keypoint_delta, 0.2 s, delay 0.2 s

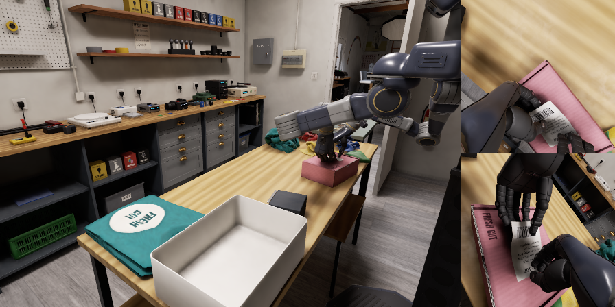R 524 438 1213, 7 100 -2, -98 7 16, 5, tips 15 37 124, 21 58 125, 4 56 125, -13 57 121, -28 58 109. L 454 421 1164, 56 68 47, 52 -73 44, 13, tips 14 -33 124, 22 -61 126, 3 -61 125, -12 -58 121, -28 -60 109. Base. Camera 1336, 0 33 94, 100 1 0

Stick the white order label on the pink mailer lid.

R501504500497500501506499500t500499500i500498500m500501500r500500500l500500500 L500500499501496502497503498t500501500i499499500m501497500r500496500l500497500 B500500500
